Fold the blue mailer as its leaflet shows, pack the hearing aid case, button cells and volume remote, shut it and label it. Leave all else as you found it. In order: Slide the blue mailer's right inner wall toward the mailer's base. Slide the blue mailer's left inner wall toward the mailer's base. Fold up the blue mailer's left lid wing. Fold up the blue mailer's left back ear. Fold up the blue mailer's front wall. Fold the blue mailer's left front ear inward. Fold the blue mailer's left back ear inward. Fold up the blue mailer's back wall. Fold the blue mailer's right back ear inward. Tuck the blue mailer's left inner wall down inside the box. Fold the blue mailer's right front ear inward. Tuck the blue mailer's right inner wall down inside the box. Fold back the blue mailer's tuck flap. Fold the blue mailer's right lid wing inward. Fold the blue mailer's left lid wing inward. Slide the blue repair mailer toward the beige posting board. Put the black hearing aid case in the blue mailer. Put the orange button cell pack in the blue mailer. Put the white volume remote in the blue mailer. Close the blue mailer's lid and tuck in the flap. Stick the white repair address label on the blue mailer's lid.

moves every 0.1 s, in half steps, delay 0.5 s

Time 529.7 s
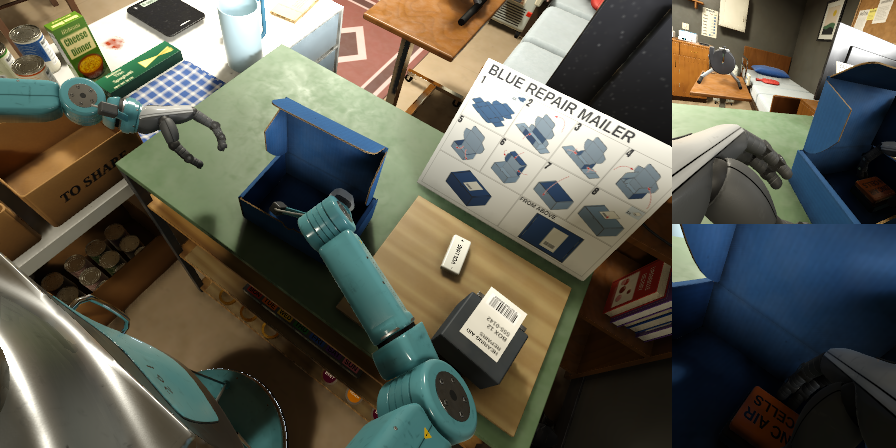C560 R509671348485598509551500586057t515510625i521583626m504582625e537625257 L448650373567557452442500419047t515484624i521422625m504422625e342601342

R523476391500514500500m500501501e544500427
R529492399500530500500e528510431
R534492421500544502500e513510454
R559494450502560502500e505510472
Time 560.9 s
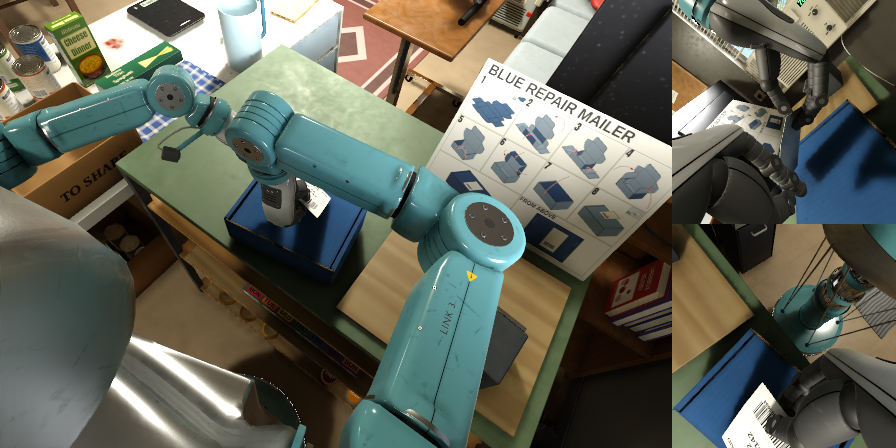C560 R496638341536571560471570435000t517544623i520557624m506549625e545593297 L482645358529595504406528522000t514453617i527449626m504453624e381617336

R498502506500528500500
R498502508500532500500 Lm500498501
R500502508500532500500
R498502508500534500500e484488510 Li499501500
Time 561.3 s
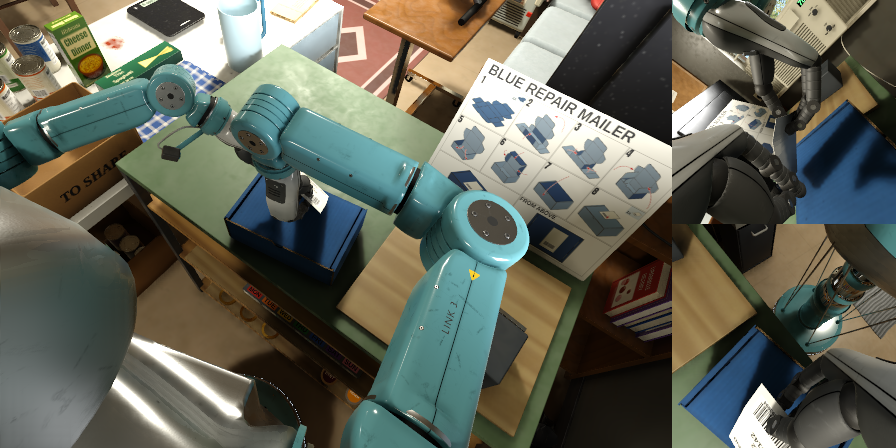C560 R497638343535572560471569434000t516544623i520557624m502548624e545591297 L482645359529596504406528522000t514453617i526449626m504453624e381616336

R498504508500530500500e488478508 Le496494502
R498506500500512500500t498516493i500490496m500490495e496486504
R496512488500492500500
R496516482500480500500
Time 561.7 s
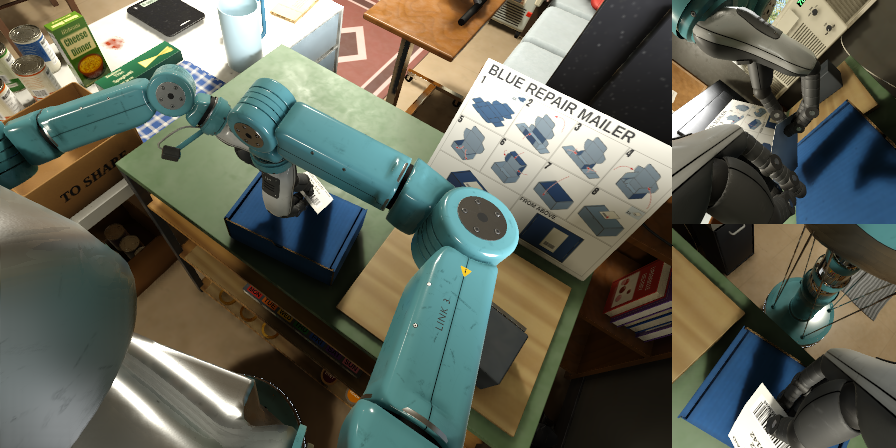C560 R498638343546572553459569441000t517544623i520557624m505549625e542592298 L482645359529596504406528522000t514453617i526450626m504453624e381616336

R496516482500476500500
R496518484500478500500
R496518484500482500500
R496510490500490500500
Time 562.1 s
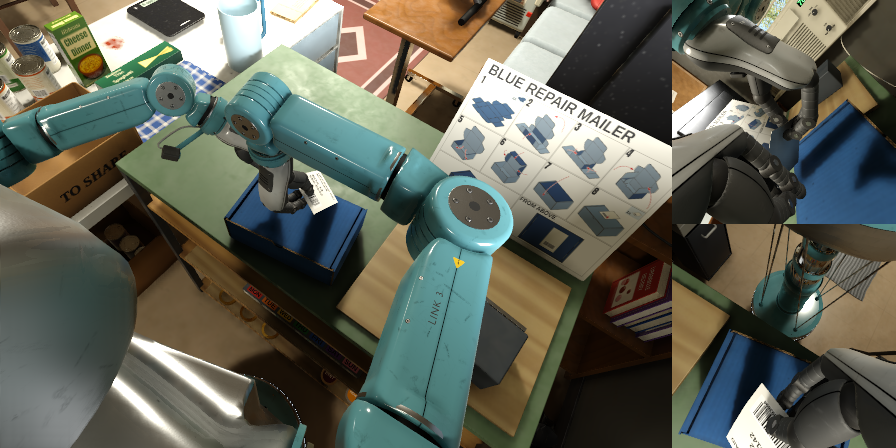C560 R497639344553572545451569447000t516544623i520557624m502548625e540589300 L482645359529596504406528522000t514454617i525450626m504453624e381616337

hold
hold
hold
Rt498512495i500492497m503493496
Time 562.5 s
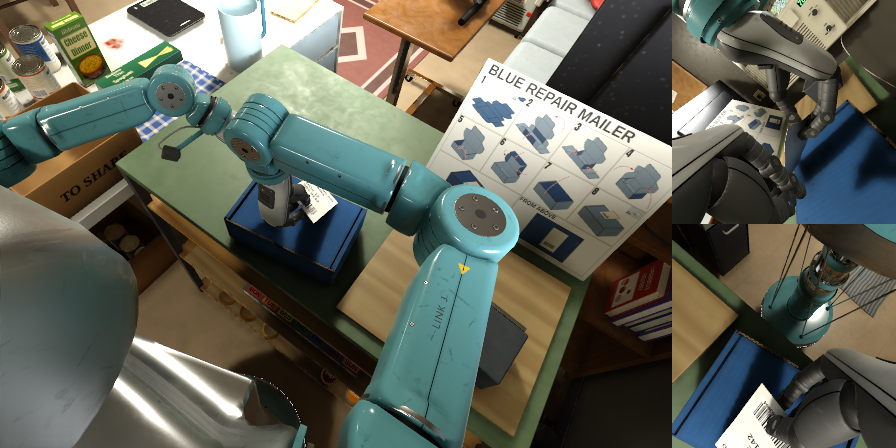C560 R496643340545572553460570440000t516544623i520557624m502548625e542591299 L482645359529596504406528522000t514454617i525450626m504453624e381616337

Rt499504499i500497499m501498499
Rt500499500i500501500m499500500
Rt500499500i500502500m499501500
Rt500498499i500502500m499502499
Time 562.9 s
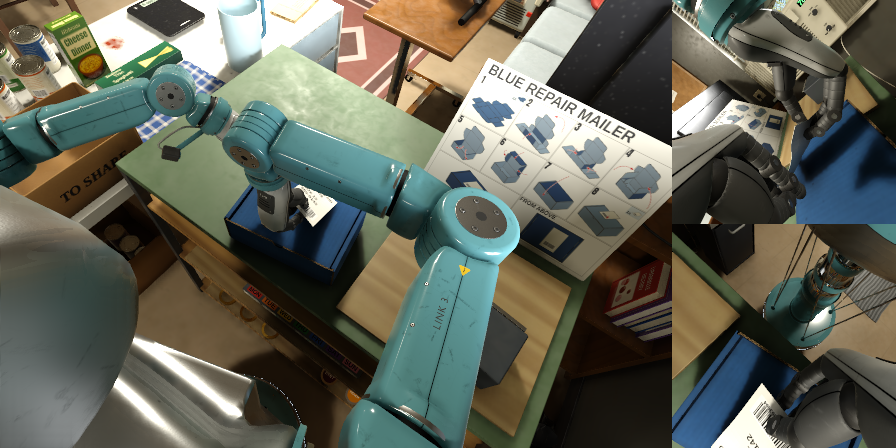C560 R496644340544572554462570439000t516544623i520557624m502548625e543592298 L482645359529596504406528522000t514454617i525450626m504453624e381616337

Rt499498500i500503500m499502499
Rt499497500i500504500m499503499
hold
Rm500501500
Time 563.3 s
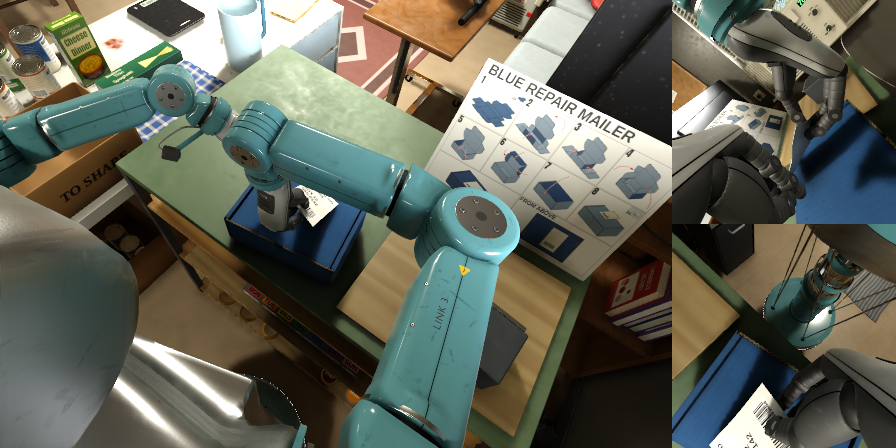C560 R496644340544572554462570439000t517542623i521558624m502550625e543592298 L482645359529596504406528522000t514454617i525450626m504453624e381616337

Ri500501500
hold
hold
R500506498496492494500
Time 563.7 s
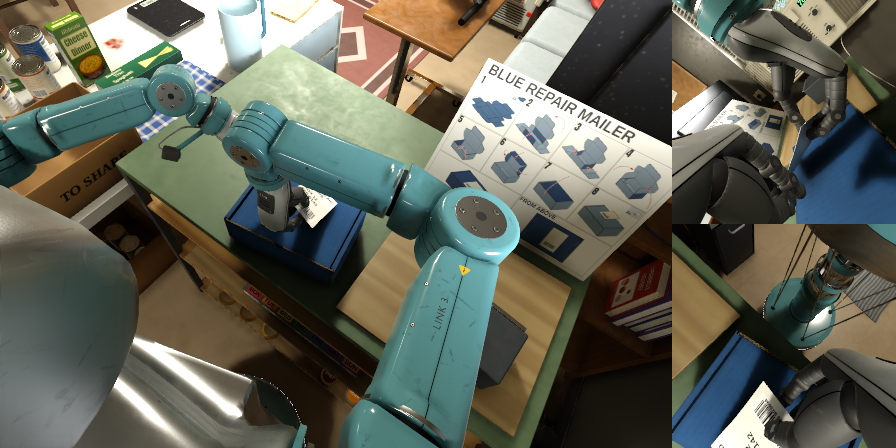C560 R496644340544572554462570439001t516540623i521561624m501552624e543592298 L482645359529596504406528522000t514454617i525450626m504453624e381616337

R498508494492486488500
R496510494492484484500
R496510494492484484500
R496510494492484484500i499499500
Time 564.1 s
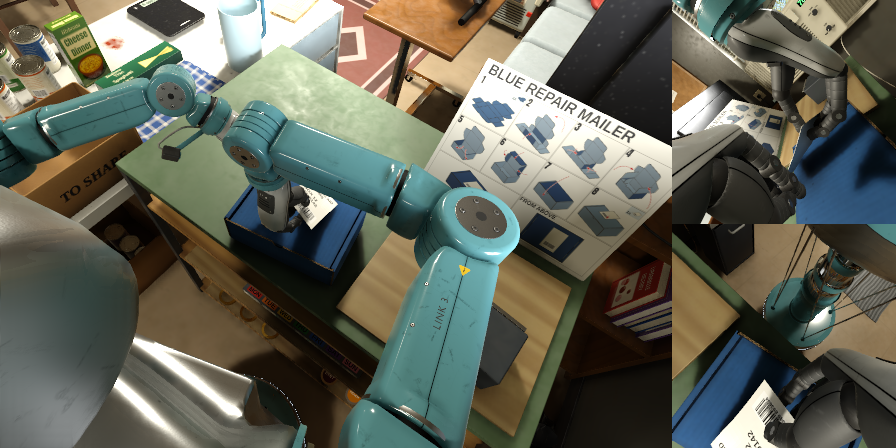C560 R496644340544572554462570439004t516539623i521563624m501553624e543592298 L482645359529596504406528522000t514454617i525450626m504453624e381616337

R496510494492486484500
R496512494494488482500
R496512496493488480500e464486515
R496514496493488478500e462476515
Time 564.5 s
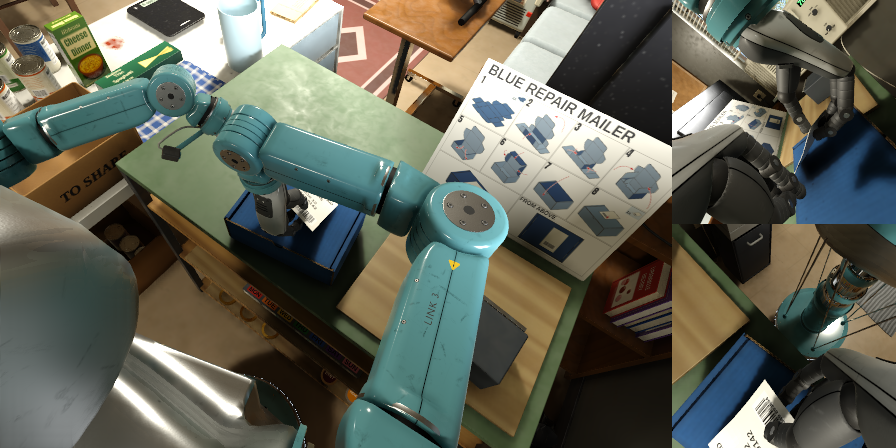C560 R495645339544571555471569434004t516539623i521563624m501553624e540591300 L482645359529596504406528522000t514454617i525450626m504453624e381616337

R496514496493490478500i501500501e462484513
R494516494495492480500
R494518494495492480500
L500500500
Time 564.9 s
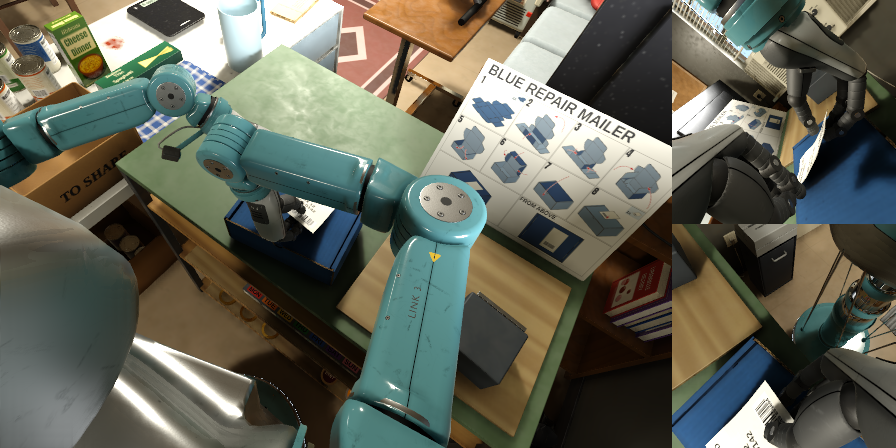C560 R494648337547568556489567427003t516539623i520562624m501553624e535591302 L482645359529596504406528522000t514454617i525450626m504453624e381616337

R500504498
R500500500500500500500i500499499
R500500500
hold
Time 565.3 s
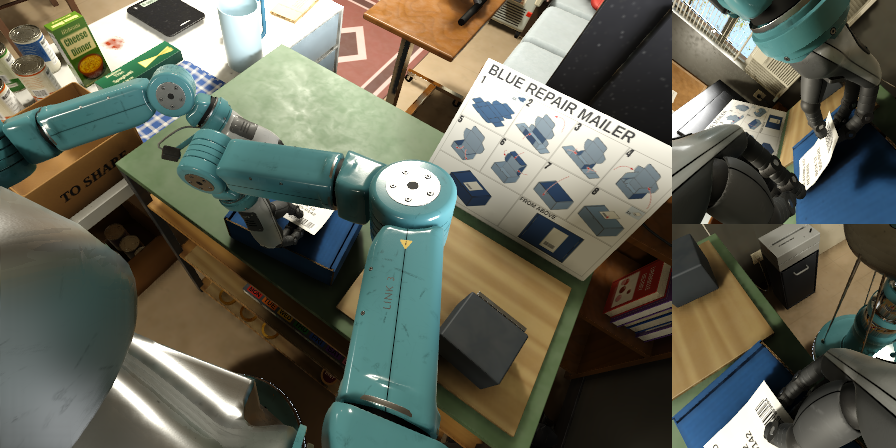C560 R494651337554563556505565424003t516539623i521562625m501553624e527589305 L482645359529596504406528522000t514454617i525450626m504453624e381616337

Ri500501500
L506502498
R500502498500498500500 L532512491494510496500
R498502498500496500500 L560520482488518492500
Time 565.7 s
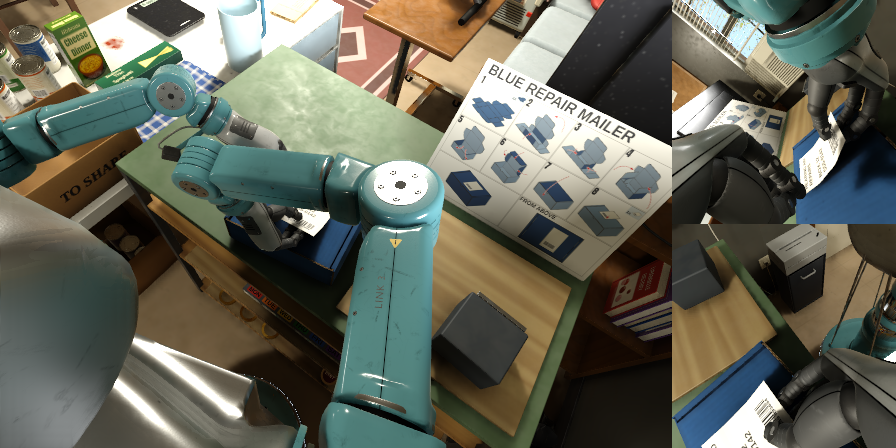C560 R494652336555561557508564423003t516539623i521562625m501553624e524590305 L482645359529596504406528522000t514454617i525450626m504453624e381616337

R500504496500496500500 L572526480484520490500t495504502
R500502496500496500500 L568526480486520492500
R498502496500496500500 L552530483490514494500
R498502498 L538532485496506496500
